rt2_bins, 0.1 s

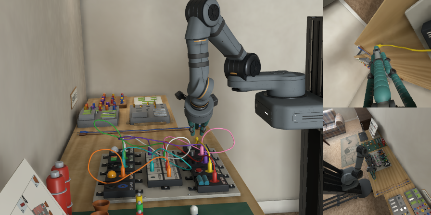R 375 -67 48, -5 -72 -69, 4 69 -72, 23. Camera 596 1640 515, -5 -98 -21, -100 6 -3

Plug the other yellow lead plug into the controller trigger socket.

0 128 125 123 128 128 126 209
